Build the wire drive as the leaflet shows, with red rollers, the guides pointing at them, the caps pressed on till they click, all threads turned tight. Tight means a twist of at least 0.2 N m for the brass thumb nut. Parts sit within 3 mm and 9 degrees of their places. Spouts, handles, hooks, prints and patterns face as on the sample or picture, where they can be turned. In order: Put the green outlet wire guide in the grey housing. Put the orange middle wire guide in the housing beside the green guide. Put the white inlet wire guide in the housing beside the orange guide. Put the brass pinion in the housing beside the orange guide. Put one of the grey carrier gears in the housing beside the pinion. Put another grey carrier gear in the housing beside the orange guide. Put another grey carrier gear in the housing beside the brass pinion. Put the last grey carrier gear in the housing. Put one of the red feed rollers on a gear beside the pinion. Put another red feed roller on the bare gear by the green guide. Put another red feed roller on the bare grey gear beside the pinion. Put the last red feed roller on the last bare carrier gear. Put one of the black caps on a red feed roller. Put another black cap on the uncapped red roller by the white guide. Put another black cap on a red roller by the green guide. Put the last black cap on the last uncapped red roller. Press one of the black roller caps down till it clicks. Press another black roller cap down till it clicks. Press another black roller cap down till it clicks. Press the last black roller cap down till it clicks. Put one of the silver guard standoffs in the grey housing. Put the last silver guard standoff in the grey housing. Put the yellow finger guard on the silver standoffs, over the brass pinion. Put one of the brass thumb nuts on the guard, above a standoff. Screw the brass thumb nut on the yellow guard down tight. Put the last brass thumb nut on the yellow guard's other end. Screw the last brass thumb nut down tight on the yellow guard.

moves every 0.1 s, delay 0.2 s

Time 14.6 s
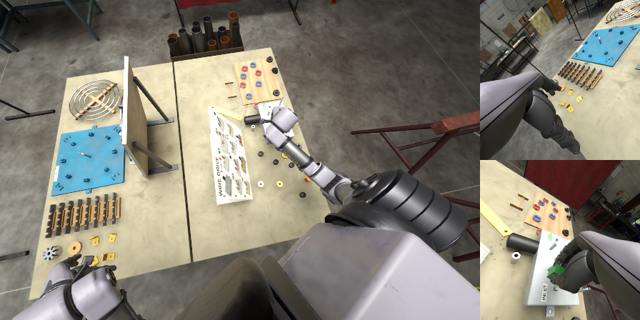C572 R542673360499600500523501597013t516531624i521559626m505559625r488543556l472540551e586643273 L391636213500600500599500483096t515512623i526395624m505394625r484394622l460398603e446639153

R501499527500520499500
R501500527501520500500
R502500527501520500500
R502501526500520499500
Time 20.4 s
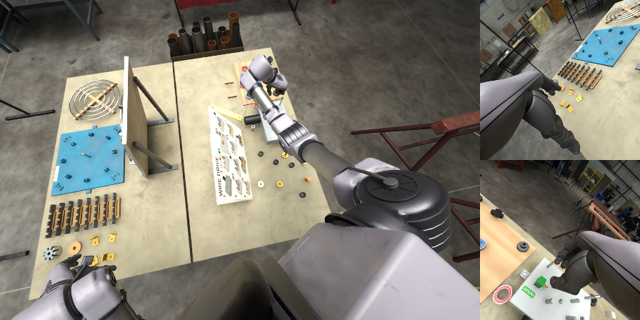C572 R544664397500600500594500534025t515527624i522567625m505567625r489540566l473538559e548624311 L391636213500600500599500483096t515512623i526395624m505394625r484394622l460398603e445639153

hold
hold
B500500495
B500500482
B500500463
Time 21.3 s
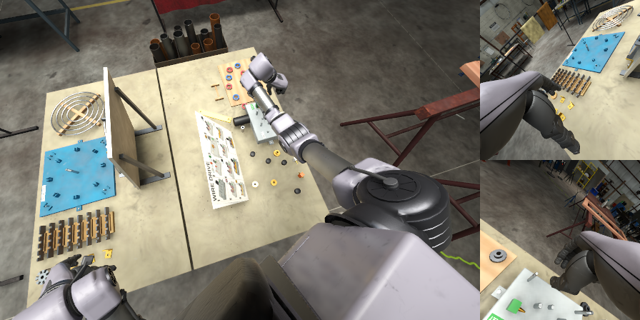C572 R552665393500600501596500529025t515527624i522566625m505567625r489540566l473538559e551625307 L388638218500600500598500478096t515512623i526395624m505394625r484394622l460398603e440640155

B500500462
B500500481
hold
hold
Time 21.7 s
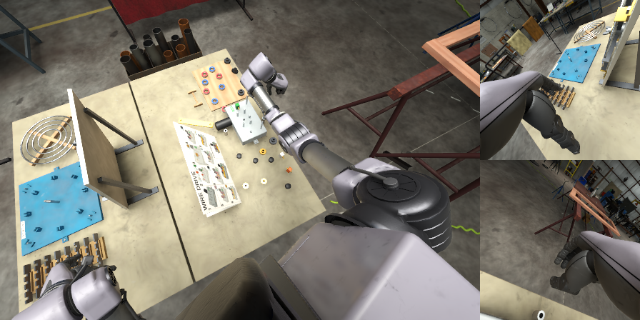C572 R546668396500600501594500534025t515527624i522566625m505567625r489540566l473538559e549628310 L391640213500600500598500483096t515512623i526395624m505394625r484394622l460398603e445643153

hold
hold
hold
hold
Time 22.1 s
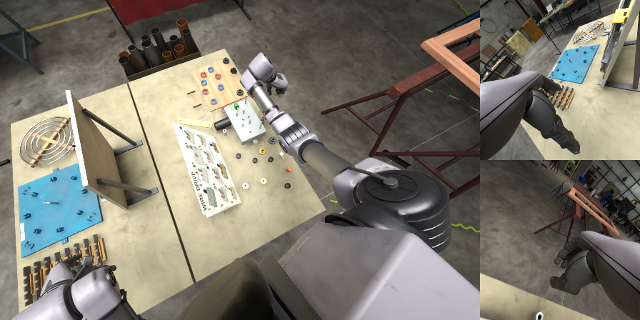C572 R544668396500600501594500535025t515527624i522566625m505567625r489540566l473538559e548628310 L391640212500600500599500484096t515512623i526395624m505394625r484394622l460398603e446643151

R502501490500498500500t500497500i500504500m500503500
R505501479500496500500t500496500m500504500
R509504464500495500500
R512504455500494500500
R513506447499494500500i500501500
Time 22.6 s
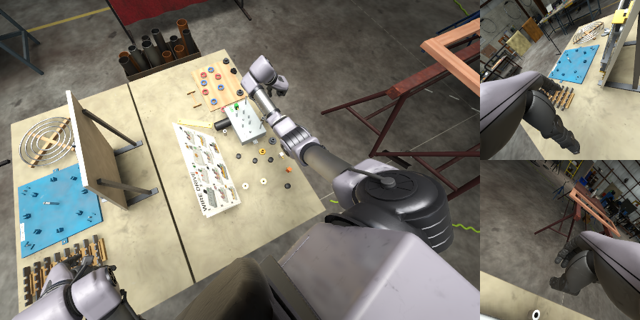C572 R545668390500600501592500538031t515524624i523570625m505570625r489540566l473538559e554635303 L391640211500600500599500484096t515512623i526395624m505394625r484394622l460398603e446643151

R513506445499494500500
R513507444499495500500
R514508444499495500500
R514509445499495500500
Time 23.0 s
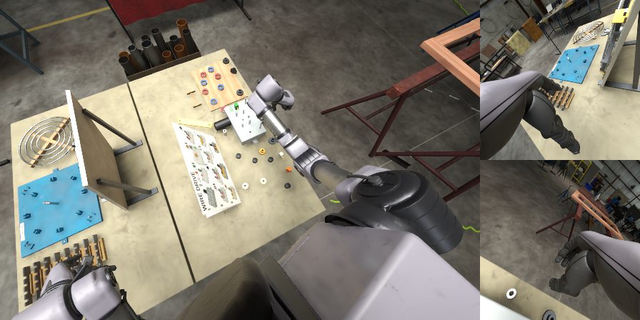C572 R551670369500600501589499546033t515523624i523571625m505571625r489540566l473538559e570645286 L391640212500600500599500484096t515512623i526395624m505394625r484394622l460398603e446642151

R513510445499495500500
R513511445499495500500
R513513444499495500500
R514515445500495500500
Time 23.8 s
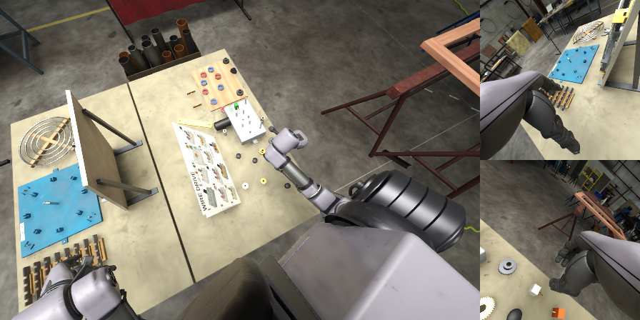C572 R562680323500600501581499559033t515523624i523571625m505571625r489540566l473538559e589648239 L391640212500600500599500484096t515512623i526395624m505394625r484394622l460398603e446643151

R509530464500496501500
R505528477500496501500
R503523488
R501512497500499500500
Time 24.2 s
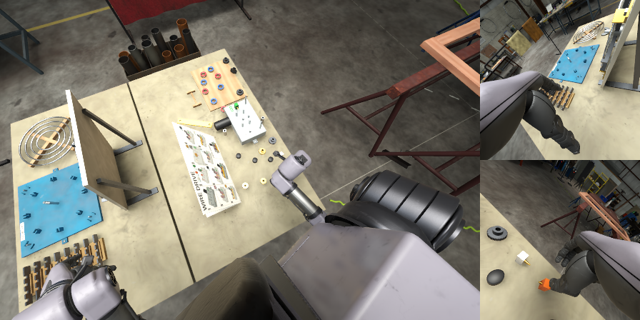C572 R566692305500600500576500565033t515523624i523571625m505571625r489540566l473538559e591642219 L391640212500600500599500484096t515512623i526395624m505394625r484394622l460398603e446642152

R500504500
hold
hold
hold
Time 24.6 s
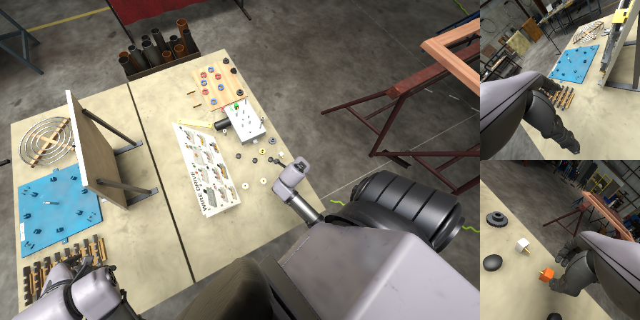C572 R567696303500600500575500566033t515523624i523571625m505571625r489540566l473538559e591641217 L391640212500600500599500484096t515512623i526395624m505394625r484394622l460398603e446643151

hold
R499500501
hold
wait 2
R498506502
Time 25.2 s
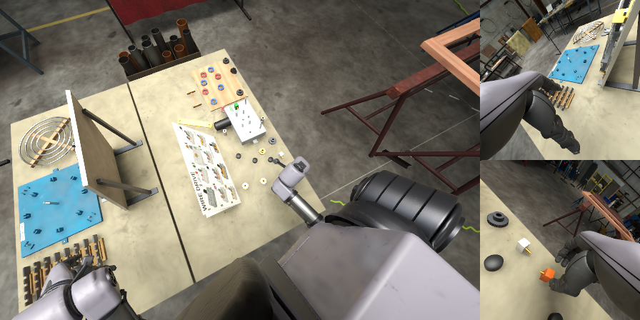C572 R566696304500600500575500566033t515523624i523571625m505571625r489540566l473538559e591641218 L391640212500600500599500484096t515512623i526395624m505394625r484394622l460398603e446643151

R496512504500501500500
R496515503
R498515501
R500512499
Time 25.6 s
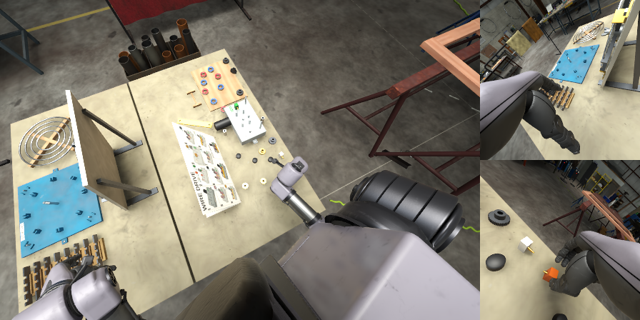C572 R565700305500600500576500566033t515523624i523571625m505571625r489540566l473538559e589643219 L391640212500600500599500484096t515512623i526395624m505394625r484394622l460398603e446643151

R500508500
hold
hold
R500500500
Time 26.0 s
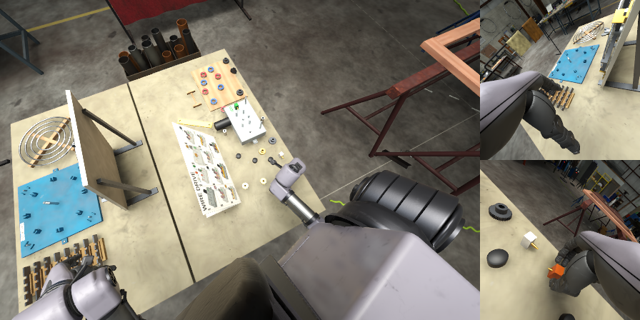C572 R565704305500600500576500565033t515523624i523571625m505571625r489540566l473538559e589643219 L391640212500600500599500484096t515512623i526395624m505394625r484394622l460398603e446643151

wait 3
Rt500503500i500496500m500498500
Rt500505500i500495500m500496500
Ri500495500
Rt500504500i500495500m500496500
Rt500504500i500495500m500496500
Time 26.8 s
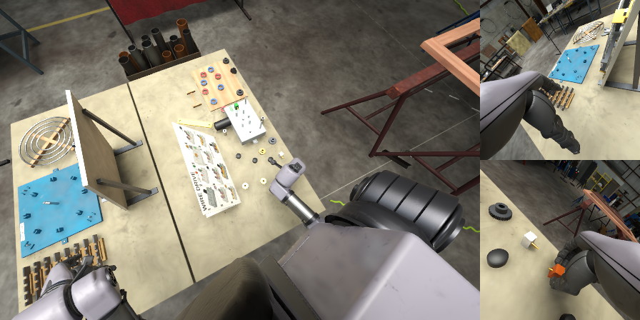C572 R565704305500600500576500565025t515527624i522566625m505567625r489540566l473538559e589643219 L391640212500600500599500484096t515512623i526395624m505394625r484394622l460398603e446643151

Ri499495500m500496500
Rt500503500i499495500m500496500
Rt500499500i500499500m500496500
Rt500501500i500498499m500501500
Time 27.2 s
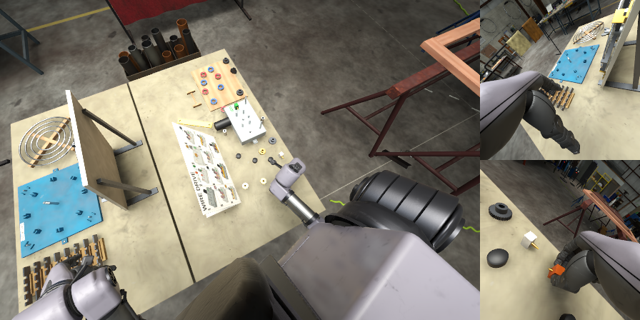C572 R565704305500600500576500565017t515530624i522561626m505563625r489540566l473538559e589643219 L391640212500600500599500484096t515512623i526395624m505394625r484394622l460398603e446643151

Rt501514496i499493497m500496498r500500499l500500499
Rt503527490i499487495m500490495r500500497l500500497
Rt504534484i499482493m500484492
R500495500t504532485m500485493r500500497l500500498
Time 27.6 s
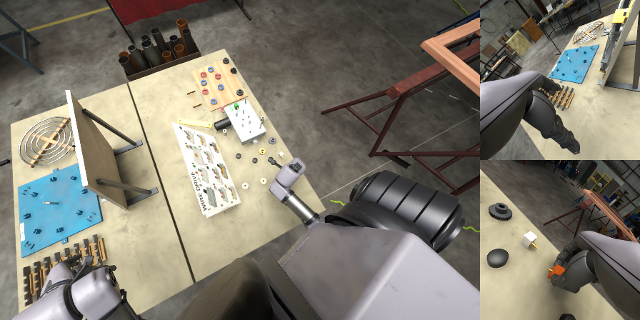C572 R565704305500600500576500565014t515532624i522560625m505562625r489540564l473538558e589643219 L391640212500600500599500484096t515512623i526395624m505394625r484394622l460398603e446643151

R500486501r500500497l500500498
R496476506500501500500t505531486i498481493l500500498
R488467514500502500500r500500497l500500498
R480465523500503500500
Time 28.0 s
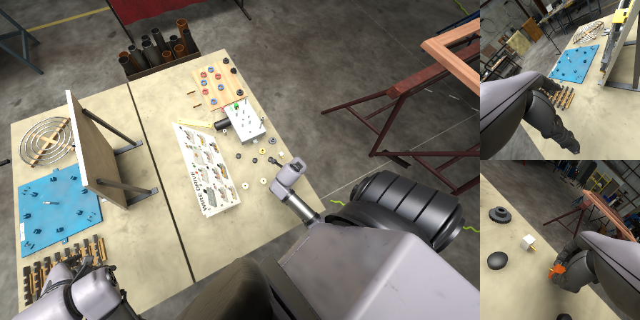C572 R565699305500600500576500565013t514533623i522561625m505562624r489540561l473538555e589643220 L391640211500600500599500484096t515512623i526395624m505394625r484394622l460398603e446643151

R473468531r500501497l500501498
R470472536500502500500
R468477538500503500500
R466480539500503499500i498481492r500501499l500501498
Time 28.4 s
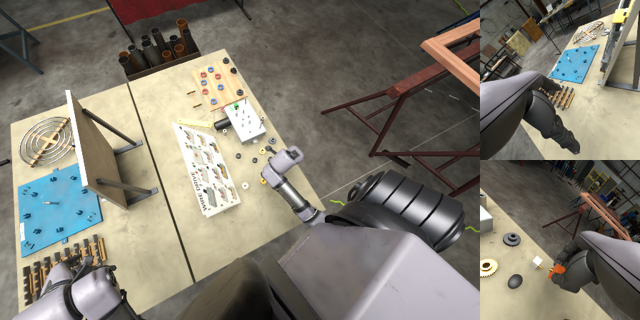C572 R554685317500600500578500563013t515533624i522560626m505562624r488541557l473538553e578650233 L391640212500600500599500484096t515512623i526395624m505394625r484394622l460398603e446643151

R466484540500503499500
R465486541500503500500
R465488541
R465490541500502500500
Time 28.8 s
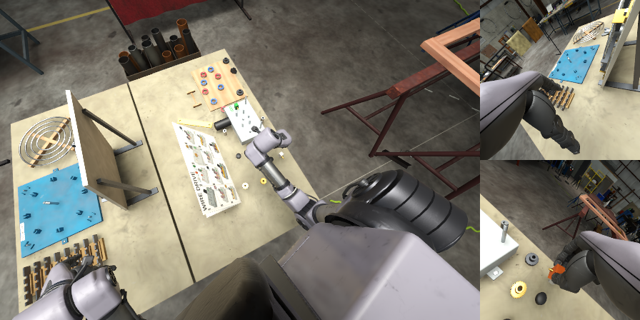C572 R540678334500600500581500559013t515533624i522560626m505562624r488542556l472539551e561653253 L391640212500600500599500484096t515512623i526395624m505394625r484394622l460398603e446643151

R465493540500503500500
R464495542500503501500
R465498541500502501500
R464502542501503500500
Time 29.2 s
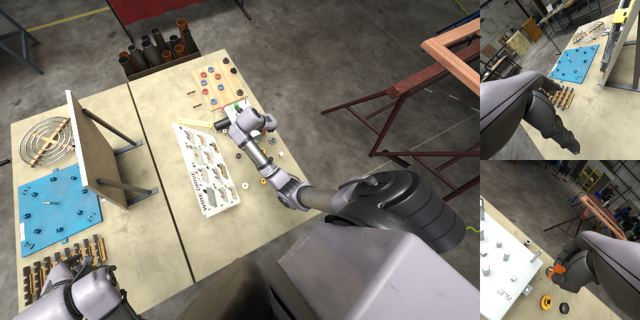C572 R525675351500600499583500556013t515533624i522560626m505562624r488542556l472539551e545649270 L391640212500600500599500484096t515512623i526395624m505394625r484394622l460398603e446643151

R464507542501503500500
R467513537501503500500
R472520533500502501500
R480523523500502501500
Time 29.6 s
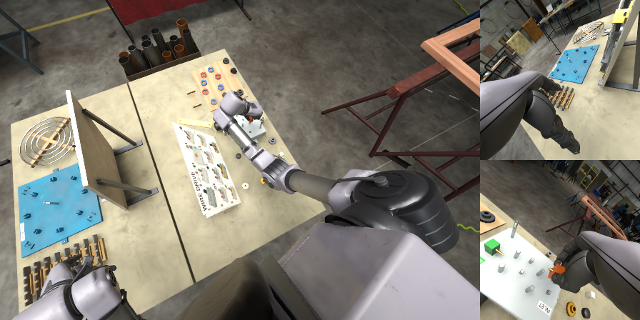C572 R510677368501600500585500552013t515533624i522560626m505562624r488542556l472539551e531639286 L391640212500600500599500484096t515512623i526395624m505394625r484394622l460398603e446643151

R489523513
R495517504
R499509500
hold
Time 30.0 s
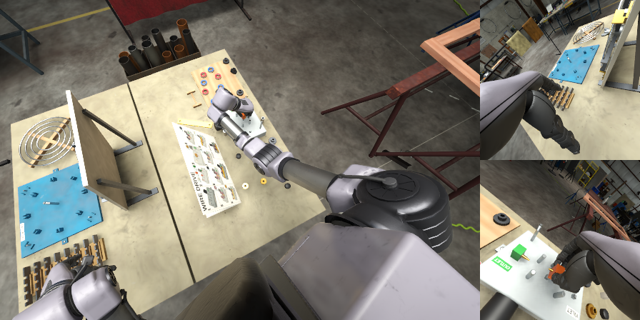C572 R505686375500600499587500550013t515533624i522560626m505562624r488542556l472539551e525633293 L391640212500600500599500484096t515512623i526395624m505394625r484394622l460398603e446643151

hold
hold
hold
R500501500501503500500
R500502500502505501500
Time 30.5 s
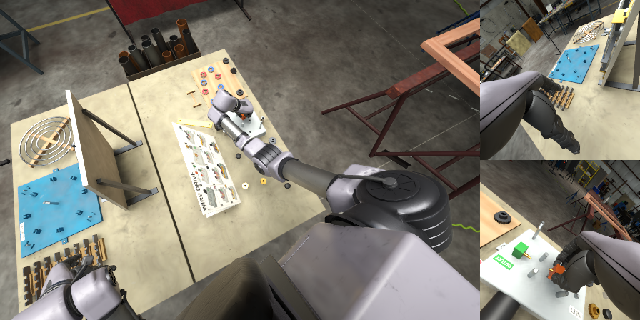C572 R505686375500600500586500550013t515533624i522560626m505562624r488542556l472539551e525633292 L391640212500600500599500484096t515512623i526395624m505394625r484394622l460398603e446643151

R500503500502506502500
R500504500502506502500
R501505500
R500506500
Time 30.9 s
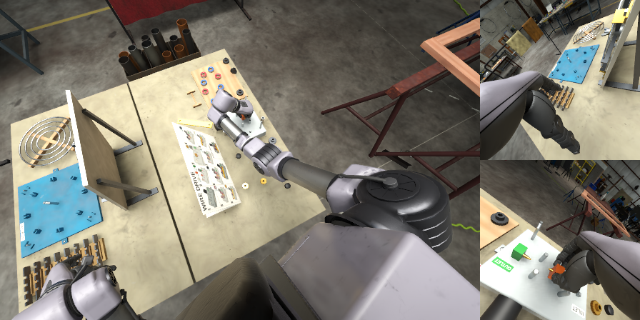C572 R505688375498600502590501544013t515533624i522560626m505562624r488542556l472539551e525632293 L391640212500600500599500484096t515512623i526395624m505394625r484394622l460398603e446643151

R501508499
R501507499
R501508498
R501509498
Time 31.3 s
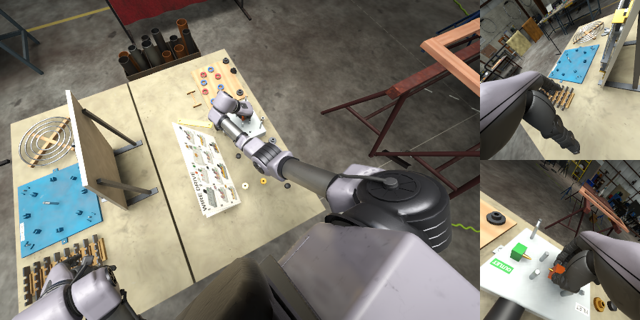C572 R505690375498600503591501542013t515533624i522560626m505562624r488542556l472539551e525632293 L391640212500600500599500484096t515512623i526395624m505394625r484394622l460398603e446643151

R501509498
R502511496
R502513495
R503515494
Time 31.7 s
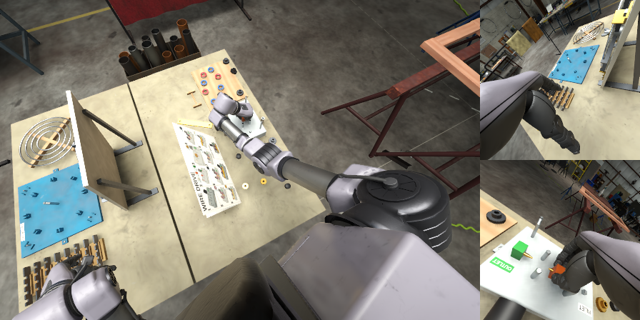C572 R505691375498600504591500542013t515532624i522559625m505561624r488542556l472539551e525632293 L391640212500600500599500484096t515512623i526395624m505394625r484394622l460398603e446643151

hold
hold
R501507497t503525490i499487495m500490496r500501500l500501500
R499501499t501509498i500496499m500497499
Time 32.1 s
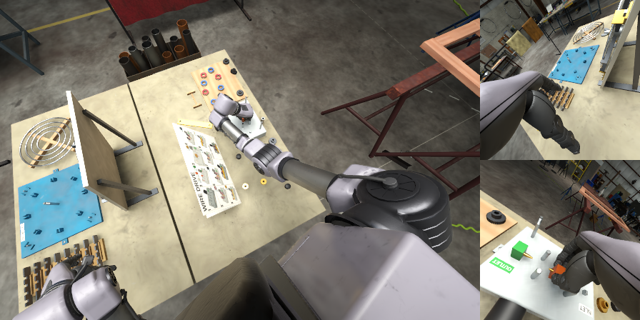C572 R505692375498600504591500542013t515532624i522559625m505560623r488542556l472539551e525633292 L391640212500600500599500484096t515512623i526395624m505394625r484394622l460398603e446643151

R499500499t500499500i500501500m500500499r500499500l500499500
Rm500500499r500499500l500499500
Rm500500499
Rt500499500i500501500m500501500
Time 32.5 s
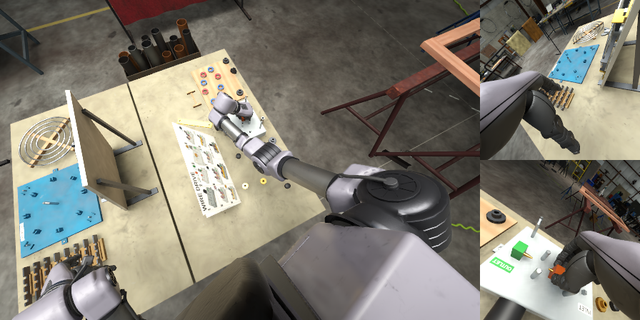C572 R505691375498600503591501542016t515530624i522561625m505562623r488542556l472539551e525632293 L391640212500600500599500484096t515512623i526395624m505394625r484394622l460398603e446643151

Rt500497500i500502500m500502500
R499499500i500503499m500503500
R500490500i500502500m500502500
R501480498i500501500m500500501
R508474487i500502500m500500501r500499504l500499503
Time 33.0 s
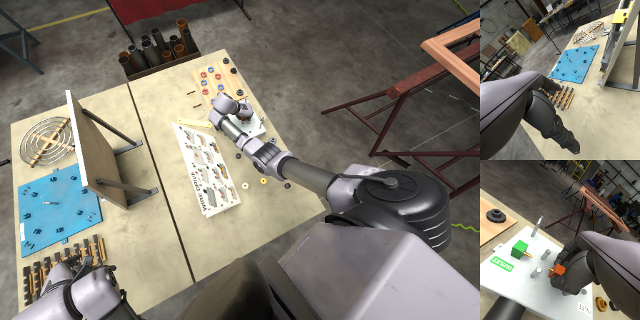C572 R504691375498600503590501543022t515527624i522564625m505565623r488542556l472539551e525632293 L391640212500600500599500484096t515512623i526395624m505394625r484394622l460398603e446642151

R515474474i500502500m500500501r500499505l500499505
R523482462499500499500m500501501r500499505l500498505
R527490456r500499505l500499505
R532497454499500499500r500499504
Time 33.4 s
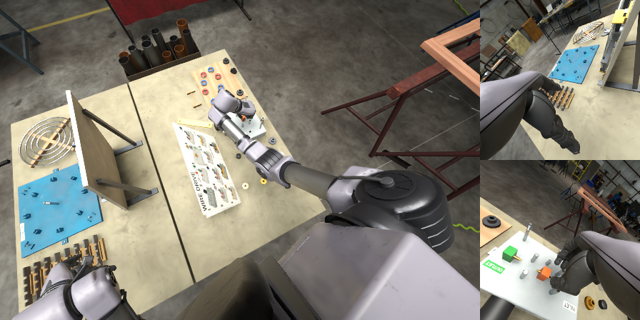C572 R509680368498600503590501543024t515527624i522566625m505565625r489541560l473538555e531640284 L391640212500600500599500484096t515512623i526395624m505394625r484394622l460398603e446643151

R535500454r500500503
R537503457r500500502l500500501
R538506459499499499500
R540509463
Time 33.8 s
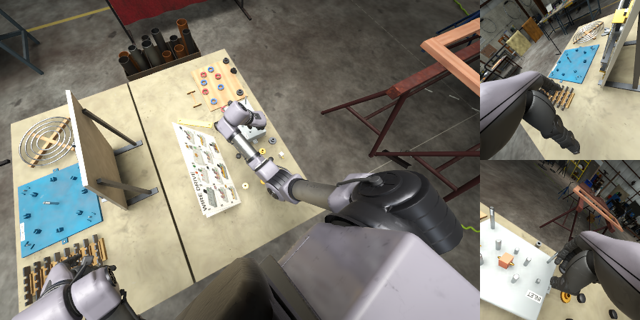C572 R522679349498600503590500543024t515527624i522566625m505566625r489540565l473537559e544650267 L391640212500600500599500484096t515512623i526395624m505394625r484394622l460398603e446642151

R542512465499500499500
R544515469
R544518473499500499500
R542522478
